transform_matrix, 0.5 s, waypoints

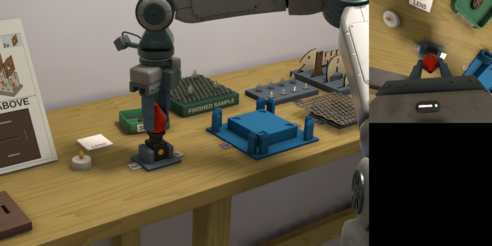R 550 127 91, 0 0 -100, 44 -90 0, 41. Camera -432 680 576, 78 -49 -40, -53 -85 1
matrix: 0.900 0.436 -0.003 0.550 0.436 -0.900 0.003 0.127 -0.001 -0.004 -1.000 0.091; gripper: 0.041

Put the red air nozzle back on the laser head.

matrix: 0.994 -0.105 0.001 0.550 -0.105 -0.994 0.005 0.127 0.000 -0.005 -1.000 0.091; gripper: 0.031
